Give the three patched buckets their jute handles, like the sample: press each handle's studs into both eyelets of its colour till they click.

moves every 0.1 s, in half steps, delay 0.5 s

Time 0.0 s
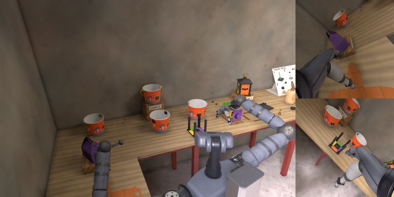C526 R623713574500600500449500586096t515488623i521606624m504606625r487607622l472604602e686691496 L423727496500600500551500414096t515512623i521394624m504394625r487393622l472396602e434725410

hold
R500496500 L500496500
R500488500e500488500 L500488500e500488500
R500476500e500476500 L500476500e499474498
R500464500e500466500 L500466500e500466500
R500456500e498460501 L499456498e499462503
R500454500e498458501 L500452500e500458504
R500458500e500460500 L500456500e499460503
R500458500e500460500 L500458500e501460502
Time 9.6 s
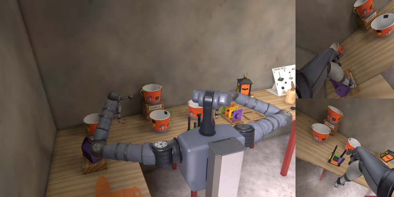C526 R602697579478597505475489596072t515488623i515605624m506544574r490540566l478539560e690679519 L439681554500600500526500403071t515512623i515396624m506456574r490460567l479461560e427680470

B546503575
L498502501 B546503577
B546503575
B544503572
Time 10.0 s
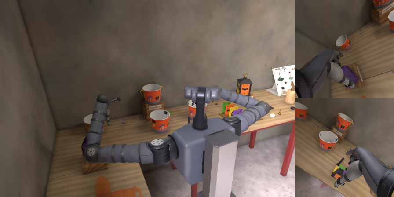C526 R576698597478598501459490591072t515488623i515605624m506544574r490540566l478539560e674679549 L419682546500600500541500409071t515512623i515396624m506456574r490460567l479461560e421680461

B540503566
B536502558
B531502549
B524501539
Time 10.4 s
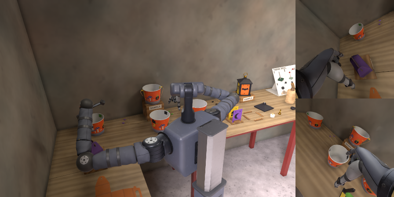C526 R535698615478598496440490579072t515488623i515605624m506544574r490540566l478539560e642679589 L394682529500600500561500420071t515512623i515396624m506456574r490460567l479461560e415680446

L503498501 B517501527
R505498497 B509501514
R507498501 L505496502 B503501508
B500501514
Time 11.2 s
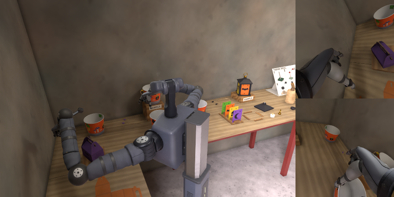C526 R483698622481598490421490560072t515488623i515605624m506544574r490540566l478539560e588679629 L369682503500600500579500439071t515512623i515396624m506456574r490460567l479461560e413680427

R499498498 B500501568
B500501567
B500501561
B500501552
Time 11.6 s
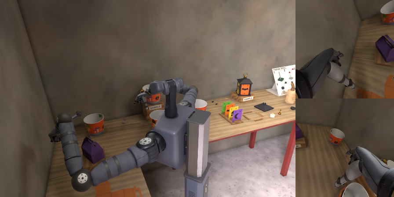C526 R472698616481598488415490552072t515488623i515605624m506544574r490540566l478539560e578679633 L371682486500600500585500448071t515512623i515396624m506456574r490460567l479461560e419680417

B500501538
R502500503 B499501522
L500498504
R505500504 L501498506
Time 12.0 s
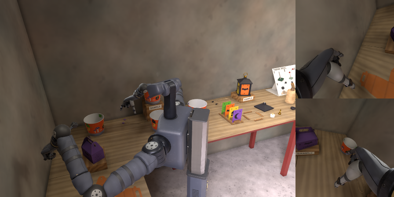C526 R448698600484598485406490534072t515488623i515605624m506544574r490540566l478539560e549679639 L376682452500600500594500466071t515512623i515396624m506456574r490460567l479461560e438680395

hold
hold
hold
hold
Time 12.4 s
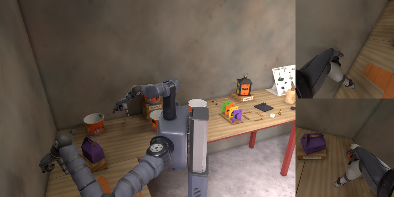C526 R439698591486598484403490524072t515488623i515605624m506544574r490540566l478539560e532679639 L382682436500600500597500476071t515512623i515396624m506456574r490460567l479461560e451680384

hold
B500500500
hold
hold
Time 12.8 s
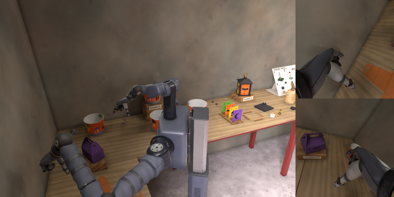C526 R439698592486598483404490524072t515488623i515605624m506544574r490540566l478539560e532679639 L382682437500600500597500476071t515512623i515396624m506456574r490460567l479461560e451680384

hold
hold
hold
hold
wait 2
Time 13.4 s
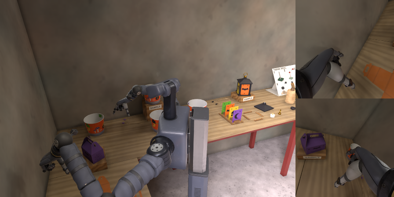C526 R439698592486598483404490524072t515488623i515605624m506544574r490540566l478539560e532679639 L382682437500600500597500476071t515512623i515396624m506456574r490460567l479461560e451680384

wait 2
R498504513500506500500t500507502i500487502 L504502503t500493501i500507501
R496508530497516499500t500512501i500483498 L508504507503500501500t500488501i500512501
R493514557495528498500t500511501i500485496 L514508513t500487501i500511500
R489520582494540501500t500510499i500488487 L520512519505500502500t500489498i500506499
R485528605492550502500t500509495i501488485 L524514523507500501500t500489492i500508489
R484534619489558501500t500511488i501489488 L530518525507500501500t500486483i500512483
R482540623490562503500t500512483i501490494 L532520528508500502500i501510484
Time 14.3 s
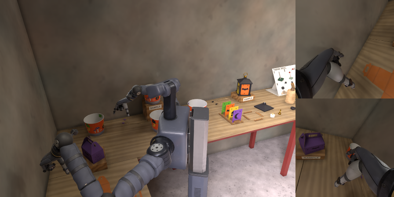C526 R439698594485598484404490528065t515491624i515598625m506544574r490540566l478539560e533679639 L382682438500600500597500476065t515508624i515401626m506456574r490460567l479461560e451680384

R482544623491562505500t500510487i501491499 L533520530508500502500t501490490i501509491
R482552620491560505500t501511493i501495500 L535520531510500501500t501490496i501510497
R483562617493558504500t501510498i500497500 L536524532510500501500t500494499i500502498r500500499
R483570613494558506500t500505498i501493498m500500499r500501499l501500499 L537526534510502501500t501490497i502510496m500500498r500499498l500500498
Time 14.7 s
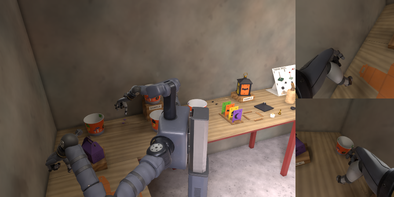C526 R436703613480596483418492557040t516506622i516578611m506544574r490540566l478539560e537679639 L387685442499600504597502476041t516492620i515416621m506456574r490460567l479461560e453681383

R481574609495558507500t500499499i500499500m501500500 L538524536510502501500t500500499i500503500m501500500r500499500l501500500
R482578604495554507500t501500500m501500500e461522499 L540524535510500501500t500501500m500500501
R485580596498550508500t500502500i500499500m500500501 L536522532510500501500t500501501m500500501r500500501l500500501
R492582576499540507500t501511497i502490495m500500497r500500498l500500498 L527518524507502501500t500493498i501508497m500500499r500500499l500500499
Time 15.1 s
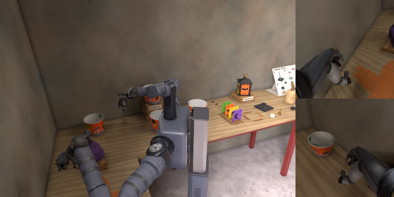C526 R432714640470595487452496588021t516520607i517569608m506544574r490540566l478539560e538681639 L394690449497599511597505476021t517478607i517429608m506456574r490460567l479461560e458682379

R497588552500528504500t500502499i500499499m499500500r499500500l500500501 L520512516505502502500t501498500i500500501m500500499r500501500l499500500
R502592529499516503500t500500501i499504502l500500501 L512506509i500498501m500500501l500499500
R508594509500508500500i499507503 L505502504m500500501l500500501
R510582501r500500501
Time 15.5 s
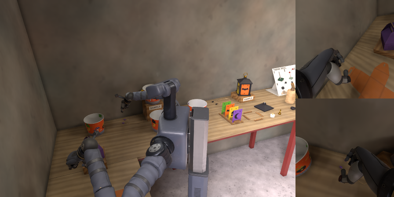C526 R428730664462593497491500600018t517523606i517567608m507544574r491541566l479539559e531686639 L403695457496598518597508476017t517476606i517432607m506457574r490459566l479461560e462683377

R508566498i500501500 Lr500499500
R505544497
R503524498
R502510499
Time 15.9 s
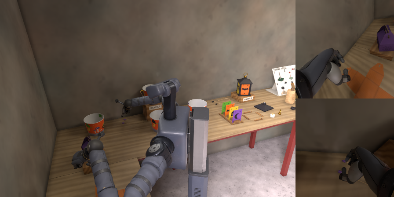C526 R427749674460591503510500600013t517527606i517566607m506543574r490541565l479539559e524692638 L406697460495598521596510475014t517473606i517433608m506457574r490460566l478461560e464683376

R500502500
hold
hold
hold
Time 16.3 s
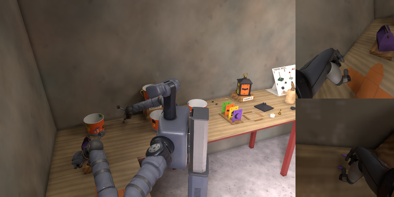C526 R429762674460592504510500599014t517526607i517568608m506543574r490540566l479539560e523697637 L406697461495598521596510475015t517474606i517432608m506457575r490460566l478461560e464684376

hold
R497506499
R493512499501500502500
R488520500
R487526498
R492528498498502501500e484508495
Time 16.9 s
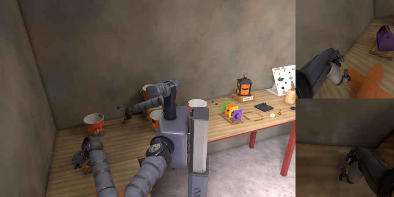C526 R429763674460592504510500599014t517526607i517568608m506543574r490540566l479539560e523697637 L406697461495598521596510475015t517474606i517432608m506457575r490459566l478461560e464684376

R497524499
R498516501
R500510500
hold
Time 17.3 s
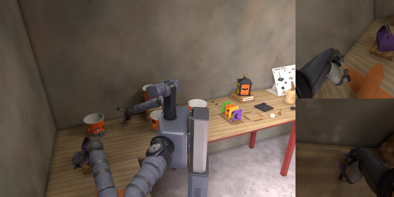C526 R427766674459591504510500599014t517526607i517568608m506543574r490540566l479539560e521699636 L406697461495598521596510475015t517474606i517432608m506457575r490459566l478461560e464684376

hold
hold
R500502500t501505500i501495500 Lt499503500i499497500
R500504500
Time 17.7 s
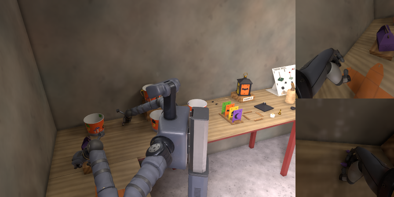C526 R426771674459591504511500599014t517526607i517568608m506543574r490540566l479539560e519700635 L406697461495598521596510475015t517474606i517432608m506457575r490459566l478461560e464683376

Ri500495500
Ri500495500
Ri500495500
Rt499502500i500495500
Rt499503500i500495500
R500502500t500504500i501495500
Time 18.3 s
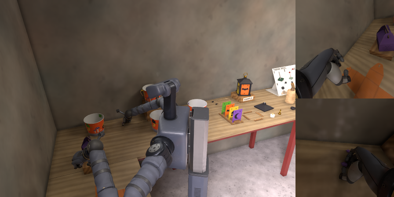C526 R426771673459591504511501599010t518529606i518565608m506543574r490540566l479539560e519701635 L406697460495598521596510475018t517476606i517429608m506457575r490459566l478461560e464683376

R500492500t499500500i500499500
R500480500t500506496i501494496m500500499r500500498l500500499
R500458500t501512493i502488492m500500497r500500497l500500497
R500436500t502510494i502490494
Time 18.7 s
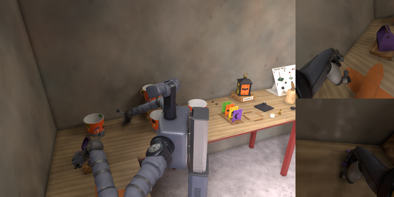C526 R426771673459591504511500599005t518532606i518559608m506543574r490540566l479539560e519701635 L406697460495598521596510475019t517477606i517429608m506457575r490459566l478461560e464683376

R499414498500498500500t501507497i501492497m500500497r500500497
R499398494502496499500i501493497m500500497r500500497l501501498
R497390483502492499500m500500497l501501498
R496386472503486501500t501508496i502492496m500500497r500500497l501501498 L501500502
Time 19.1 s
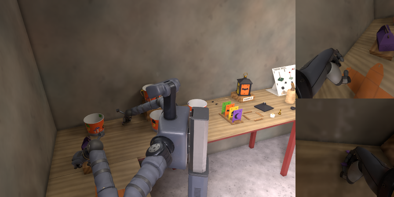C526 R426769673459591504511501599002t517533606i518557608m506543574r490540566l479539560e519700635 L406697461495598521596510475019t517477606i517429608m506457575r490459566l478461560e464683376

R494382457504480500500t501510495i502490495m500500497l500500498e520460507 L502500508498502501500
R494380444507474501500t501512494i502488493m500500497r500501497l500500498 L506500519494506501500
R491380434507470501500t502514493i502487492m500500497l500500498 L512498542488516502500
R490380430507468501500t502516491i501485490r500501498l500501498 L519498567480524505500
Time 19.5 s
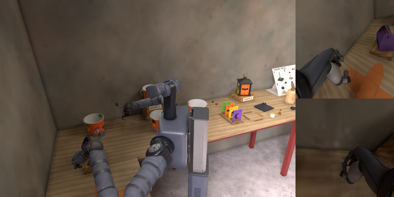C526 R426751673459591504510500600001t518534606i519556608m506543570r490540562l479540556e523694637 L406697461495598521596510475019t517477606i517429608m506457575r490459566l478461560e464683376

R489380428507466501500t503518489i500484489m500501498r500501498l500501498 L525498594473532508500e402506583
R490380430508466502500 L531498613468540513500
R490380430508466502500r500501499 L537496624467544519500
R489380428508466502500r499501499 L541498626467544523500
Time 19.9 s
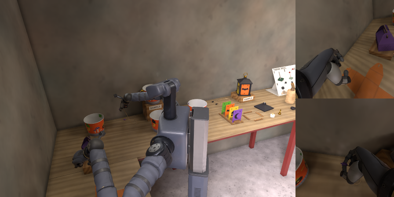C526 R425726664458591502495496600001t518534606i520556608m506544566r490540559l479540554e527686639 L407697462495598519596510473019t517477606i517429608m506457575r490459566l478461560e461684377

R488378426506466503500t503515491i502486491m500501499 L541498626468546525500
R491378427507466505500t503514492i502487492r500501499 L543498625472546527500
R491378427507466505500t503511494i502490494e454462491 L543498625475546530500
R491380427506466506500t502510495i501491495 L543500622478548531500
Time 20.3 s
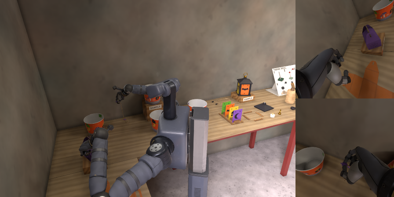C526 R423699648458591497471489595000t517535606i519556607m506544563r490542557l478541551e528681639 L412697481492600502586508450019t517477606i517429608m506457575r490459566l478461560e441686394

R489378428506466506500t502507496i499493496e469478494 L542500621480548534500e488464614
R489380428506466506500i496493495 L542502621484548537500e499468608
R490380430506468506500i499493496e433444471 L544500620488548536500e506474597
R490388432506470506500e439448468 L543500618494548538500e512478587
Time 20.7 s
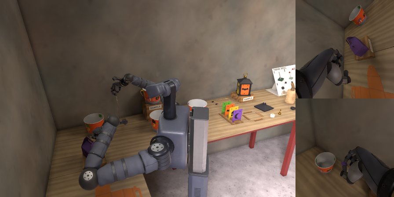C526 R421672632457590492449483584001t517535606i520556607m506545563r490543556l478541551e519677638 L420696508471594484562506422019t517477606i517429608m506457575r490459566l478461560e425681425

R493410442505476504500t501508496 L539504615496548539500
R494428457503482505500 L538502616499550539500
R496454472500486504500 L538502616503550537500
R498474485499492503500 L533504612504548537500
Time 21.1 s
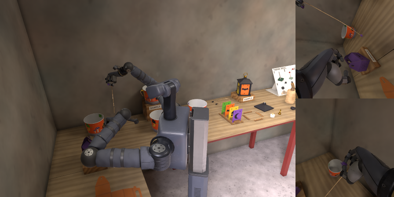C526 R419646616456588485430476567001t519534606i519556608m506545562r490543556l478541551e508667635 L428696534442580485530503405019t517477606i517429608m506457575r490459566l478461560e422674451

R499488494 L523510602507542533500e514510541
L510518588509534525500e508516527
L493526570509524516500e507530521
L478532556506516510500e503556514
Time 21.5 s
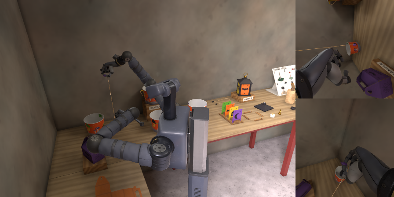C526 R417625603456588480419471552001t519534606i519556607m506545562r490543556l478541551e497656628 L436696561420559506493502400019t517477606i517429608m506457575r490459566l478461560e425670470

R500500500e501500502 L467538544e501560506
Re504498503 L460542536503504501500e505548504
L460544531e507554508
L464540529e509556509
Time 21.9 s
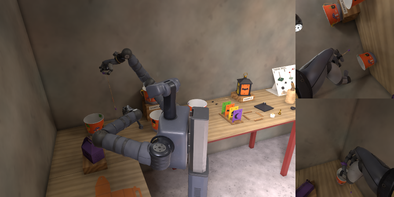C526 R417622601456587478418471549001t519534606i519556607m506545562r490543556l478541551e495654627 L441697585414537533464499407019t517477606i517429608m506457575r490459566l478461560e428671480

L468534525
L474526519
L485518513
L492510507
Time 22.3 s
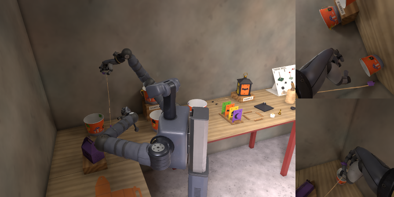C526 R417622601456587478418471549001t519534606i519556607m506545562r490543556l478541551e495654627 L435705595414532541457499410019t517477606i517429608m506457575r490459566l478461560e430682483

Rt500507497 L497504502
hold
hold
hold
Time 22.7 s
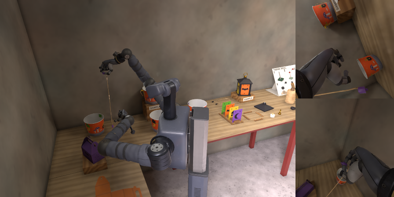C526 R417622601456587478418471549001t519534606i519556607m506545562r490543556l478541551e495654627 L428712601415532541457500410019t517477606i517429608m506457575r490459566l478461560e431690485

hold
hold
hold
hold
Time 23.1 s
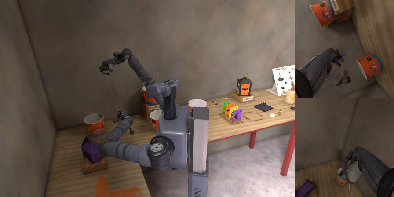C526 R417622601456587478418471549001t519534606i519556607m506545562r490543556l478541551e495654627 L427714602415532541457500410019t517477606i517429608m506457575r490459566l478461560e432691485

hold
R499500503 L500498504
R500500509 L500498509
R501500518 L504496519
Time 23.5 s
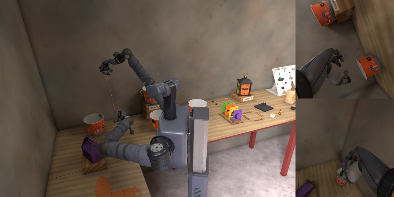C526 R417622601456587478418471549001t519534606i519556607m506545562r490543556l478541551e495654627 L427714602415532541457500410019t517477606i517429608m506457575r490459566l478461560e432691485

R502500524 L504492528
R503500530 L502490533499500498500
R502498533 L502490536
R501498531 L502492533
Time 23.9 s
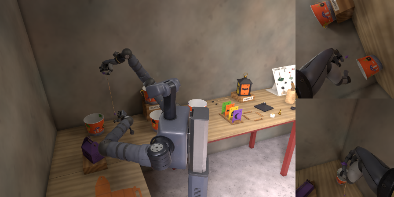C526 R417622601456587478418471549001t519534606i519556607m506545562r490543556l478541551e495654627 L427713602415532541457500410019t517477606i517429608m506457575r490459566l478461560e432691486

R502500524 L504494528
R502500515 L503496517
R499498507 L500496509
hold
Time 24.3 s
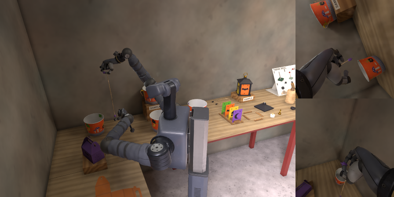C526 R417622606456587478418471549001t519534606i519556607m506545562r490543556l478541551e497655628 L427712608415533541457500410019t517477606i517429608m506457575r490459566l478461560e434690490

L500498500
R500500500 L500500500
hold
hold
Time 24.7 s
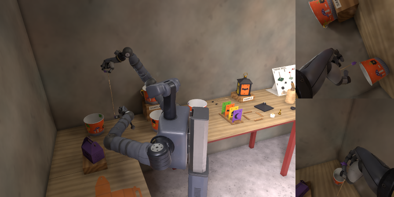C526 R418622612456587478418471549001t519534606i519556607m506545562r490543556l478541551e498655629 L428711614415533541457500410019t517477606i517429608m506457575r490459566l478461560e438689496

hold
L495506503
R498500501 L491514508
R498500505 L484524516
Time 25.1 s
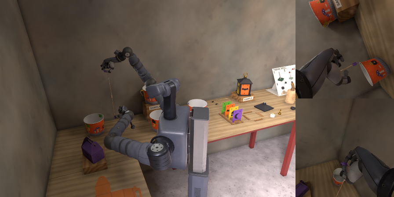C526 R417622612456587478418471549001t519534606i519556607m506545562r490543556l478541551e498655629 L427711615415533541457500410019t517477606i517429608m506457575r490459566l478461560e438688496

R498500508 L479530521
R498500508 L484522516501500502500
R498500505 L492508507
hold
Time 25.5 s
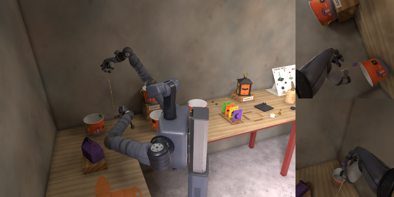C526 R417622612456587478418471549001t519534606i519556607m506545562r490543556l478541551e498655629 L427711615415533541457500410019t517477606i517429608m506457575r490459566l478461560e438689496

hold
L499500498
hold
hold
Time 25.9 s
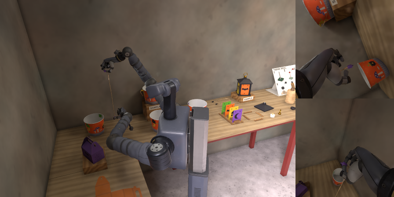C526 R417622614456587478418471549001t519534606i519556607m506545562r490543556l478541551e498656629 L423716619415532541457500410019t517477606i517429608m506457575r490459566l478461560e441692499

L499500498
hold
hold
hold
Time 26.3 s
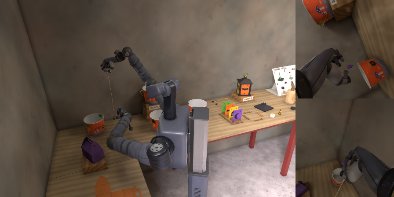C526 R417622614456587478418471549001t519534606i519556607m506545562r490543556l478541551e498656629 L423717619415532541457500410019t517477606i517429608m506457575r490459566l478461560e441692499

R498500497 L498500497 B500500499
R495498496500498500500 L495500496 B500500496
R493498492 L492500493500498500500 B500500492
R492500491500498500500 L491498491 B500500488
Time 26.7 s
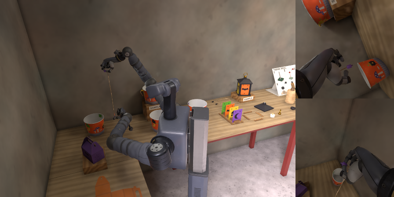C526 R417622614456587478418471549001t519534606i519556607m506545562r490543556l478541551e498656629 L423717619415532541457500410019t517477606i517429608m506457575r490459566l478461560e441692499

R490500490500496500500 L490498490500498500500 B500500484
R485500485500496500500 L485500485500496500500 B500500481
R479500479500496500500 L480500481500494500500e489494488 B500500480
R474500473500494500500 L476500477500494500500 B500500480
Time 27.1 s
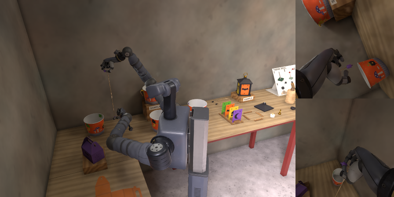C526 R417622614456587478418471549001t519534606i519556607m506545562r490543556l478541551e498655629 L423717619415532541456500410019t517477606i517429608m506457575r490459566l478461560e441692499

R470498471500492500500 L471498473500494500500 B500500480
R469500469501492502500 L468500472500492500500 B500500480
R472500470501494502500 L469500474500492500500 B500500482
R474500473500494500500 L473500476500494500500 B500500484
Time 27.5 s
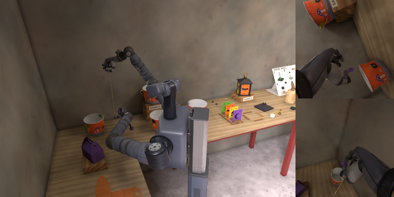C526 R420622617456587479419471551001t519534606i519556607m506545562r490543556l478541551e502655629 L426717621416532543454500411019t517477606i517429608m506457575r490459566l478461560e439692501

R475498475500494500500 L473500476500494500500 B500500488
R475498475500494500500 L476500477500494500500 B500500491
R479500479500496500500 L480500481500494500500
R484500484500496500500 L484498484500496500500
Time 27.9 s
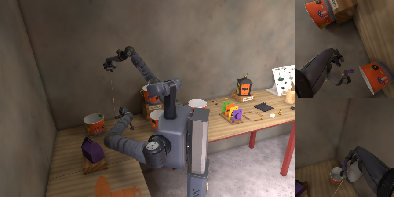C526 R421622618455587480419470551001t519534606i519556607m506545562r490543556l478541551e505654629 L427717622416532544453500412019t517477606i517429608m506457575r490459566l478461560e436692503

R489500488 L487498489500496500500
R492500491500498500500e499494498 L492500493
R494500494 L495500496
hold
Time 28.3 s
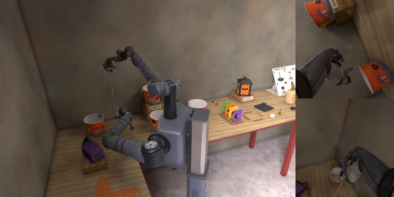C526 R420622617455587479419470551001t519534606i519556607m506545562r490543556l478541551e506653627 L426717621416532544454500411019t517477606i517429608m506457575r490459566l478461560e433693503

R500500500
hold
hold
hold
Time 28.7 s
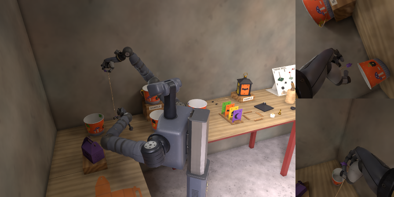C526 R417622615456587478418471549001t519534606i519556607m506545562r490543556l478541551e504653626 L423717619415532541456500410019t517477606i517429608m506457575r490459566l478461560e432693501

L501502502
L499506503
L494508506
L491508508
